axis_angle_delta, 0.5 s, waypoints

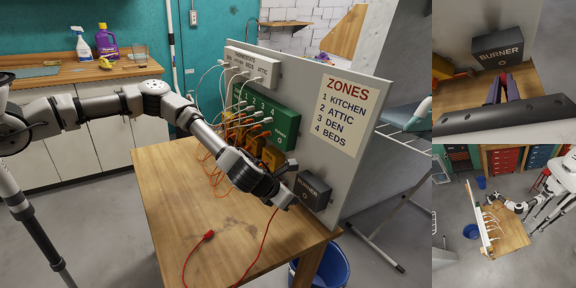R 895 -252 99, 76 3 -65, 3 -100 -1, 13. Base. Camera 494 -615 585, 34 78 -52, 91 -40 0

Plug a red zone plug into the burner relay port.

position: 0.0 -0.1 0.1; rotation: 0.52 -0.15 -0.84 0.7; gripper: 0.0
base: 0.0 0.0 0.0
